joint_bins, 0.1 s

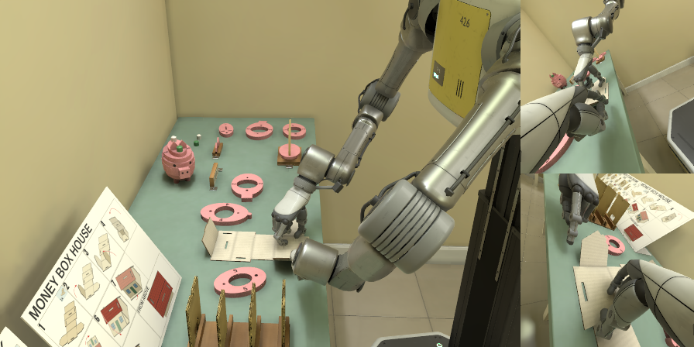R joints 4 38 -55 108 5 -44 32, 436 -153 763, 1 0 -100, 83 56 1, 16, tips 16 27 120, 18 72 121, 7 47 78, -11 43 70. L joints 54 42 -114 97 20 3 32, 418 54 780, -8 -17 -98, -4 99 -16, 0, tips 27 -86 102, 31 -119 131, 5 -44 71, -11 -40 63. Torso joints 871. Base. Camera 631 1018 1606, -9 -88 -47, -99 11 -2

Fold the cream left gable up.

128 128 128 128 128 128 128 56 128 128 128 128 128 128 128 128 128 128 128 128 129 122 127 125 129 127 129 0 128 128 128 128 128 128 128 128 128 128 128 128 128 128 128 128
